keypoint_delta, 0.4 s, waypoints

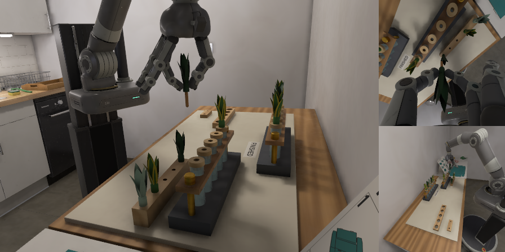R -14 92 651, -5 99 13, -96 -1 -28, 12, tips 0 -19 175, 30 106 171, 0 16 178, -30 106 171. Camera 380, -2 30 95, 100 5 0

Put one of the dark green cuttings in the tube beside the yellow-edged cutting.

R574567514488501495510501501t500503499i500506496m500494498r500503498
